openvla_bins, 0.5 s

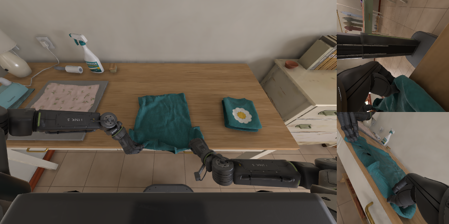R 112 175 595, -12 33 93, -39 -88 27, 0, tips 13 36 105, 19 44 106, 3 41 106, -10 38 102, -23 40 92. L -141 175 596, 61 26 75, -18 -88 45, 0, tips 14 -30 106, 18 -43 106, 3 -40 107, -10 -38 102, -23 -39 92. Base. Head 0 54. Camera 1403, 0 -58 -81

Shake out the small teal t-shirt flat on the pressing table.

129 130 128 152 128 128 0 128 128 128 128 128 128 128 128 128 128 128 128 128 128 128 127 131 128 175 127 127 0 128 128 128 128 128 128 128 128 128 128 128 128 128 128 128 128 128 128 128 128
